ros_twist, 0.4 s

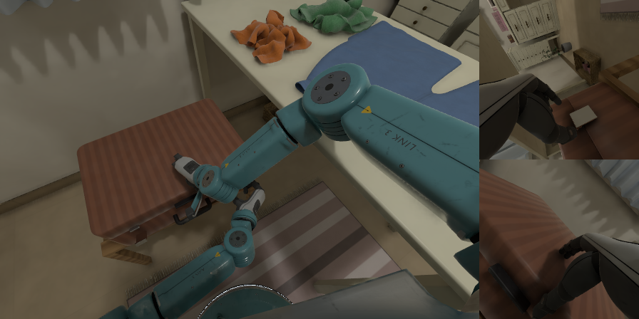R 558 71 559, 24 13 -96, 83 49 27, 96, tips 15 -12 123, 22 106 124, 4 106 126. L 503 -87 531, 87 26 -43, -29 96 0, 32, tips 15 -14 124, 15 -79 125, 6 -43 74. Base. Head -14 58. Camera 241 -17 1125, 51 -13 -85, -24 -97 0

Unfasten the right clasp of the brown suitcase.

right_twist: {linear: {x: 0.004, y: 0.000, z: -0.002}, angular: {x: 0.00, y: 0.00, z: 0.00}}
right_gripper: {position: 0.096}
right_thumb: {thumb_x: 0.000, thumb_y: 0.000, thumb_z: 0.000}
right_index: {index_x: 0.000, index_y: 0.000, index_z: 0.000}
right_middle: {middle_x: 0.000, middle_y: 0.000, middle_z: 0.000}
left_twist: {linear: {x: 0.021, y: 0.007, z: -0.011}, angular: {x: 0.00, y: 0.00, z: 0.00}}
left_gripper: {position: 0.032}
left_thumb: {thumb_x: 0.000, thumb_y: 0.000, thumb_z: 0.000}
left_index: {index_x: 0.000, index_y: 0.000, index_z: 0.000}
left_middle: {middle_x: 0.000, middle_y: 0.000, middle_z: 0.000}
cmd_vel: {linear: {x: 0.000, y: 0.000}, angular: {z: 0.000}}
head: {pan: 0.00, tilt: 0.00}
